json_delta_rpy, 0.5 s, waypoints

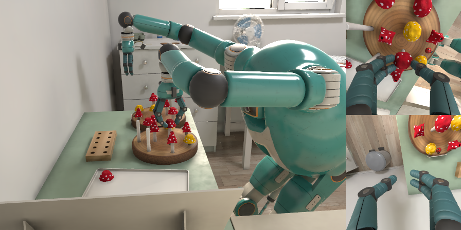R 506 -526 203, -1 0 -100, 29 96 0, 28, tips 0 -23 146, 12 22 146, -12 22 146. L 435 -51 123, 1 1 -100, -99 -11 -1, 31, tips 0 24 145, 12 -26 147, -12 -23 146. Base. Camera 677 874 528, -24 -90 -37, -96 27 -1

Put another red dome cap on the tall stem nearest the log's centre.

{"right": {"thumb": {"thumb_x": 0.0, "thumb_y": -0.7, "thumb_z": -0.1}, "index": {"index_x": 0.0, "index_y": 0.3, "index_z": 0.0}, "middle": {"middle_x": 0.0, "middle_y": 0.5, "middle_z": 0.7}}, "left": {"position": {"x": 0.0, "y": -0.2, "z": -9.9}, "rotation": {"roll": -0.1, "pitch": 0.0, "yaw": 0.0}, "grip": 0.13, "thumb": {"thumb_x": 0.0, "thumb_y": -4.8, "thumb_z": -1.3}, "index": {"index_x": 0.0, "index_y": 3.9, "index_z": -0.8}, "middle": {"middle_x": 0.0, "middle_y": 1.4, "middle_z": -0.5}}, "base": {"forward": -0.1, "left": 0.1, "turn_left": 0.0}}
